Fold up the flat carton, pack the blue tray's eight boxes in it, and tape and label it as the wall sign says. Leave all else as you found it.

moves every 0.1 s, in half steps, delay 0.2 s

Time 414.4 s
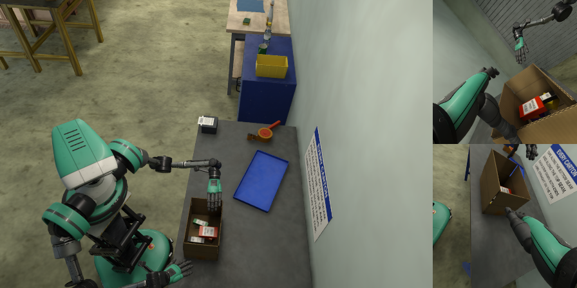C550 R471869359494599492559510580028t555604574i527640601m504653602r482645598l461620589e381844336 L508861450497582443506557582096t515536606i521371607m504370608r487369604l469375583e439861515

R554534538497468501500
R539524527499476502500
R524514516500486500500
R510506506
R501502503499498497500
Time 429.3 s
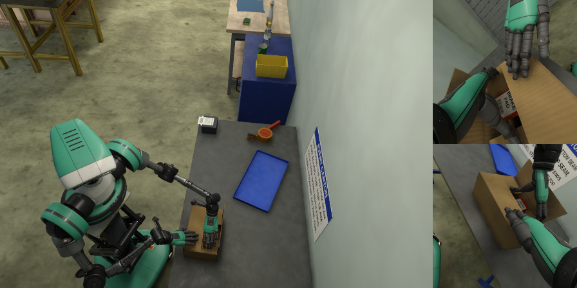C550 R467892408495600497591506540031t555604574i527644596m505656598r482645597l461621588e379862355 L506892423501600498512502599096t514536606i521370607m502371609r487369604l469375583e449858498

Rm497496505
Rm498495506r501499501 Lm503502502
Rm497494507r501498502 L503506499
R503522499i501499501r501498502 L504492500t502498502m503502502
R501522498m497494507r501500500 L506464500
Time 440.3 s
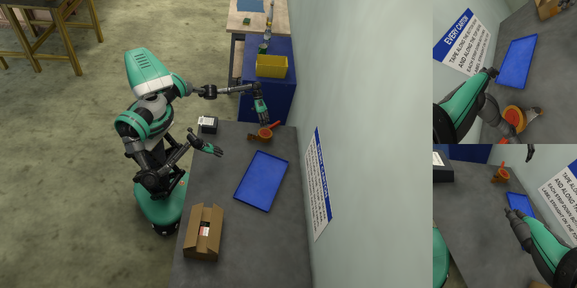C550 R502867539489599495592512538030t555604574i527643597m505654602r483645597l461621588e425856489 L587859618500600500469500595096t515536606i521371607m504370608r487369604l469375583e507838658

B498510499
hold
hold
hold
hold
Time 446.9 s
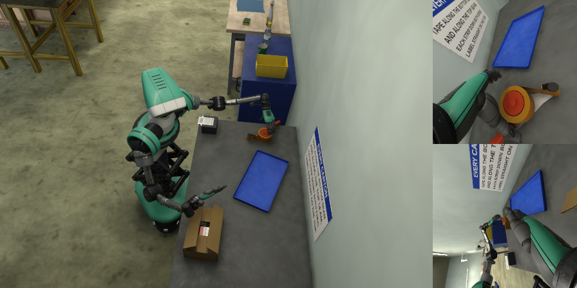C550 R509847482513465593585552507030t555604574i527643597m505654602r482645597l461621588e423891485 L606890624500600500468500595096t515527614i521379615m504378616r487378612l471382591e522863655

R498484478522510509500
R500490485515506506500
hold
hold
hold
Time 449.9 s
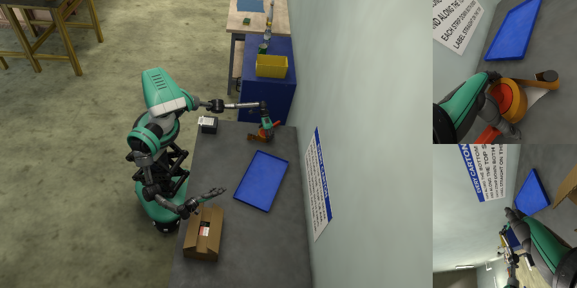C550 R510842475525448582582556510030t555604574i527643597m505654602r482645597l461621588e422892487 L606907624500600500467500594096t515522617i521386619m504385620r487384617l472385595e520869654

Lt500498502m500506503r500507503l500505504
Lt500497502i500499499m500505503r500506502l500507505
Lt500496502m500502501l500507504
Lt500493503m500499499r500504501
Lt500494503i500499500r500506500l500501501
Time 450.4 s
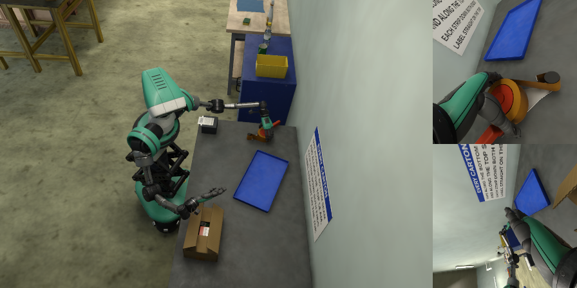C550 R510842475525448582582556510030t555604574i527643597m505654602r482645597l461621588e422892487 L606907624500600500467500594096t515519620i521387620m504392625r488394621l472397603e520869654

hold
Li500499500r500499500l500499500
Lt500484503i500508502m500505501r500497500l500498499
Lt501466504i500517505m500510502
Lt502453500i500523505m500515502
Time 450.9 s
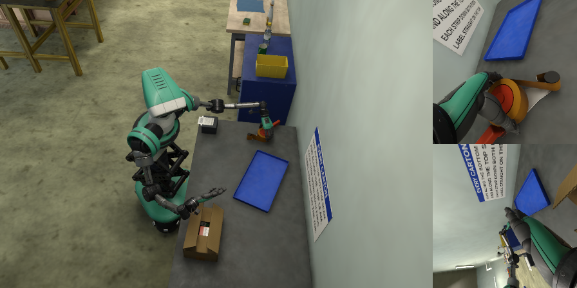C550 R510842475525448582582556510030t555604574i527643597m505654602r482645597l461621588e422892487 L606907624500600500467500594096t515513623i521388620m504390623r487394621l472397603e520869654

Lt501458500m500516502r501505502
Lt501454500i499527507m500523502r501512503l500502501
Lm500524502r501509502l500504502
Lt500454500m500523502r501510502
Lt500452500m500521501r501508502
hold
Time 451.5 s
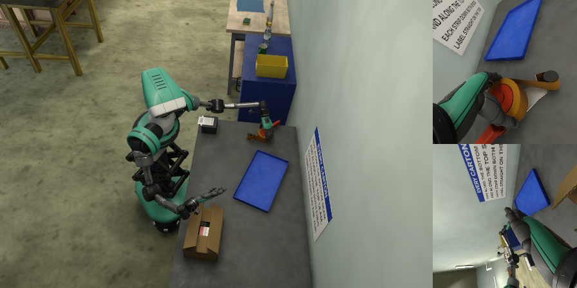C550 R510842475525448582582556510030t555604574i527643597m505654602r482645597l461621588e422892487 L606906624500600500467500594096t516508624i521391622m504392624r487395622l472399604e520869654

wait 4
Lt499450501i500525506r502506501
hold
hold
hold
L498496499
L496484498
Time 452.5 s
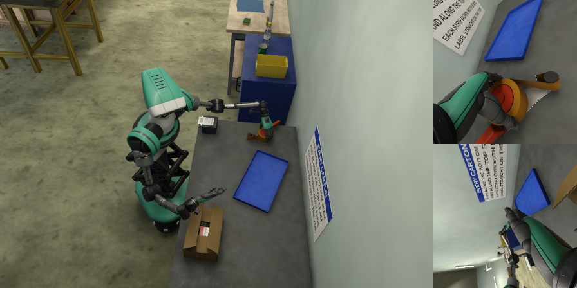C550 R510842475525448582582556510030t555604574i527643597m505654602r482645597l461621588e422892487 L606906624500600500467500594096t515510624i521390622m504392624r487395622l472400604e520869654

L487464499
L478446500
L470444498
L470456498
L481476499
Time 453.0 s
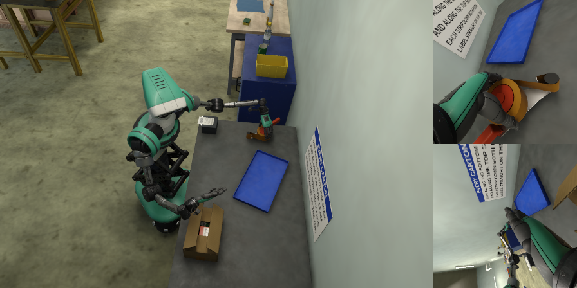C550 R510842475525448582582556510030t555604574i527643597m505654602r482645597l461621588e422892486 L603898624500600500467500594096t515509624i521390622m504392624r487394622l472400604e518869658

hold
hold
hold
R497496501 L498494499
R497488501e499490502 L498484499e500488500
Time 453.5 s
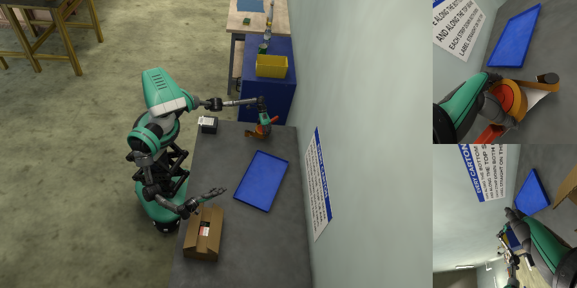C550 R510842475525448582582556510030t555604574i527643597m505654602r482645597l461621588e422892487 L600896623500600500467500594096t515509624i521390622m504392624r487394622l472400604e517870659

R496472500e497472501 L498468499499500497500t499450500m501521501r502508502e499472497
R496456500499500497500e493452501 L499452502e496452494
R495446502e493442501 L497442501e497442492
R495440502e494438498 L496436500e498438490
R498448499e496442500 L498444499e498442490
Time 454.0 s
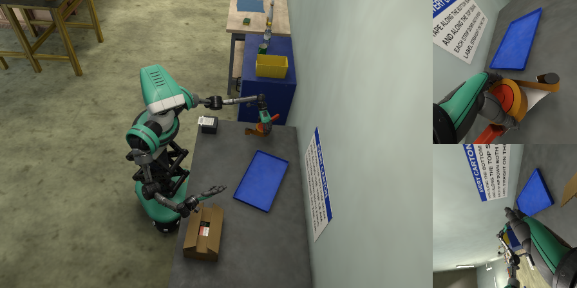C550 R509834475524448582583555510030t555604574i527643597m505654602r482645597l461621588e421884486 L600887624501600499467501594096t515509624i522390622m504391624r487394622l472400604e516862658

R501454498e497444501 L500450500e497444492
R500458500e497448503 L500456500e497446492
R500458500e497448503 L499456497e497446492
R500460500e496448505 L498456499i498526505r501509502e497446492
R500458500e498448504 L498454499e497446492
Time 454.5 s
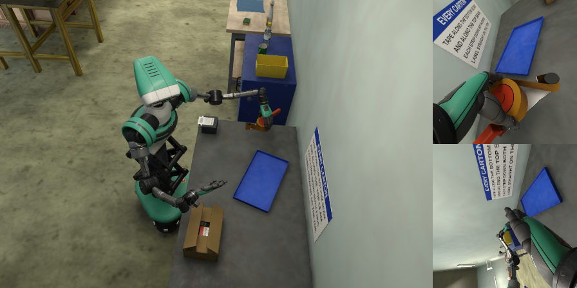C550 R509822475524448582583556510030t555604574i527643597m505654602r482645597l461621588e420870487 L600875623500600499467501594096t515509624i522390622m504391624r487394622l472400604e516848656

R500460500e498450504 L498456499e498446490
R498464499501500503500e498450506 L498462499e498448490
R500472500e495452507 L500468500502500501500e496448490
R501484498e496470505 Le499468491
R501498498 L498494499
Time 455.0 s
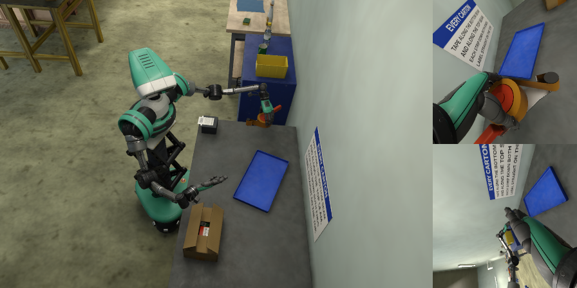C550 R510812475525448582582556510030t555604574i527643597m505654602r482645597l461621588e420856488 L600865624500600500467500594096t515509624i521391622m504391624r487394622l472400604e515834654

hold
hold
L500492500
Lt500451500i498524505r502509502
L492492494499504497500
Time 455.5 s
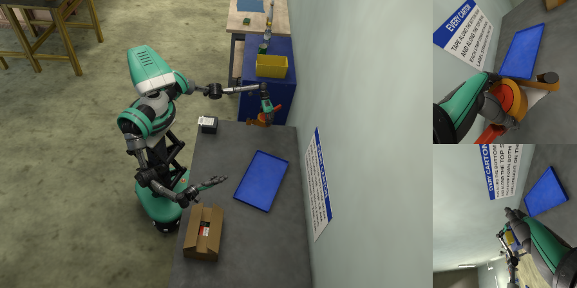C550 R510812475525448582582557511030t555604574i527643597m505654602r482645597l461621588e420855488 L600866623500600500467500594096t515509624i521391622m504391624r487394622l472400604e515833653

L483490484498508495500
L467488465497516492500
L447484445494524489500
L430480429491530485500
L423478425490532483500
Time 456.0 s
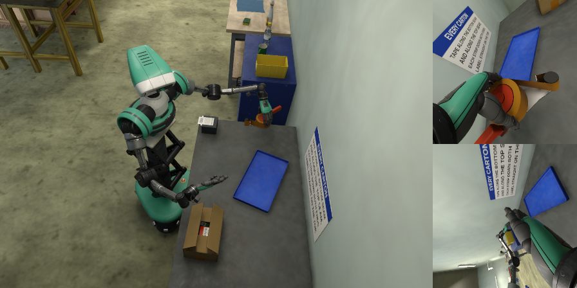C550 R510812475525448582582557510030t555604574i527643597m505654602r482645597l461621588e420855488 L593864615506600496480505598096t515509624i521391622m504391624r487394622l472400604e511839655

L422480422490534483500
L423480420490536483500
L423480420490536483500
L423480420490536483500
L423480420492536484500
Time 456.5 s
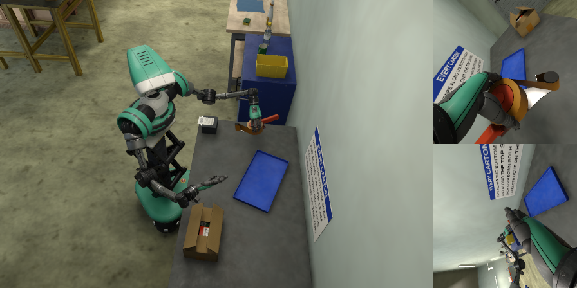C550 R510812475525448582582556511030t555604574i527643597m505654602r482645597l461621588e420855488 L574859594519597484511514598096t515509624i521391622m504391624r487394622l472400604e503850655

L423480420490536483500
L425480421490536483500
L425480421490536483500t498451500i499523506m501522501
L425480421490536483500
L423482420490536483500
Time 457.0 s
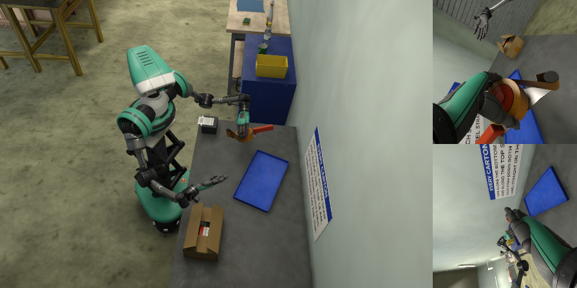C550 R510812475525448582582556511030t555604574i527643597m505654602r482645597l461621588e420855488 L557855575525593472541516590096t516509624i521391622m504391625r487394622l472400604e500855651

L424480423490534483500
L424480423490534483500
L425480421489536485500e495508455
L425482421490536483500e497506449
L427480422490536483500
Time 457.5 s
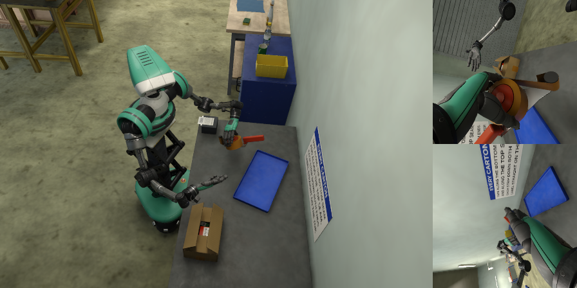C550 R510812475525448582582556511030t555604574i527643597m505654602r482645597l461621588e420855488 L538851554527586456569515571096t516509624i521390622m504391625r487394622l472400604e499858642

L426482423490534483500
L426480423490534483500t497451500i498525506
L424482423490536483500
L428480424490536483500
L429482425489534485500e510482450
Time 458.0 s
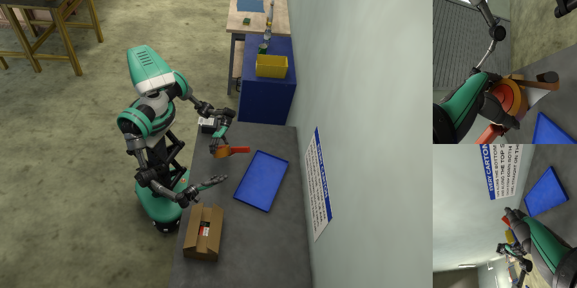C550 R510812475525448582582556511030t555604574i527643597m505654602r482645597l461621588e420855488 L517847532522577440590507542096t516509624i521390622m505391625r487394622l472400604e499857629

L443484439492526488500e514478467
L461488460493518491500e516478483
L480492481496510494500e513486495
Le506494500
hold
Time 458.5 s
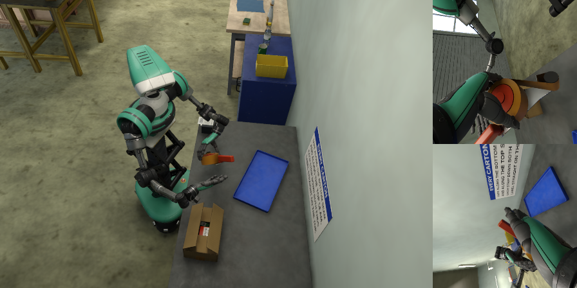C550 R510812475525448582582556511030t555604574i527643597m505654602r482645597l461621588e420855488 L506845519518572433597500526096t516509624i521390622m505391625r487394622l472400604e503853621

hold
L499494502t496451500r502510502
L498486499
L498472499
L499454502e518478492
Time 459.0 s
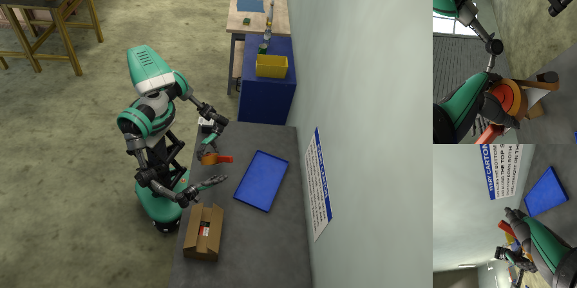C550 R510812475525448582582556511030t555604574i527643597m505654602r482645597l461621588e420855488 L506843519517572433597501526096t515509624i521390622m505391625r487394622l472400604e503852620

L499442502e530462500
L499446502498500499500e529464499
L499460502e517476496
L499480502e506492496
Le503496499
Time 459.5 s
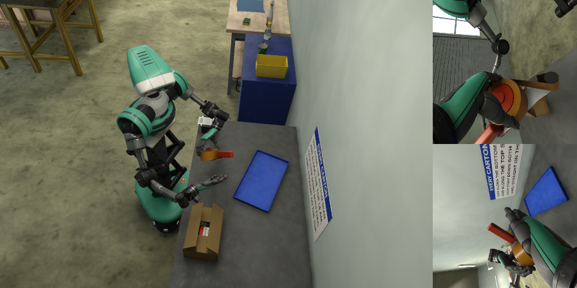C550 R510812475525448582582556511030t555604574i527643597m505654602r482645597l461621588e420855488 L506833520517572433597501526096t515509624i521390622m505391625r487394622l472400604e508845619

hold
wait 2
B500498502
B499494505
B498490509
B498485512
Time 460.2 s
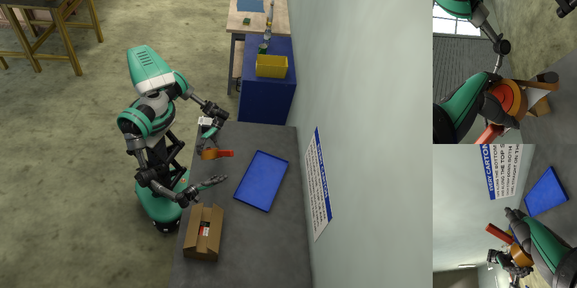C550 R510812475525448582582556511030t555604574i527643597m505654602r482645597l461621588e420855487 L507832520518572433597501526096t515509624i521390622m505391625r487394622l472400604e508845619

B498481516
B497477519
B496473523
B496469526
B496465529
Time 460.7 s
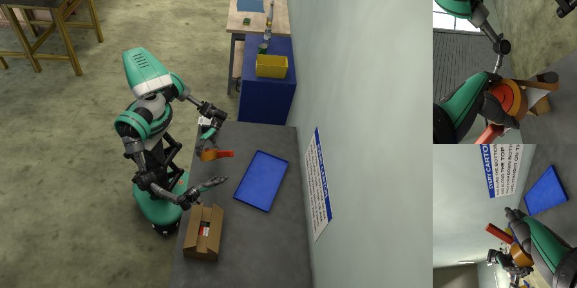C550 R511812472521448583581556515030t555604574i527643597m505654602r482645597l461621588e420855479 L505832517521572434595501531096t515509624i521390622m505391625r487394622l472400604e500845616

B495462532
B495458535
B495455538
B495452540
L498498499 B494450542
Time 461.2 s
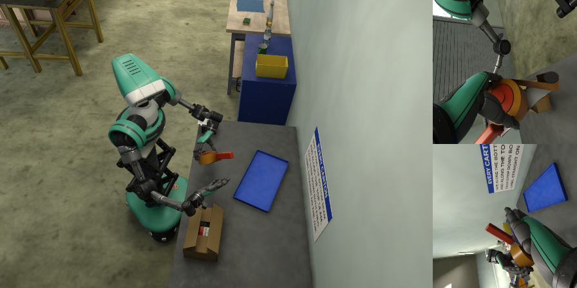C550 R513812467511448585579556524030t555604574i527643597m505654602r482645597l461621588e422855463 L502832511528572436591501541096t515509624i521390622m505391625r487394622l472400604e486845608

B494448544
B494445546
B494443548
B494442549
B494441550
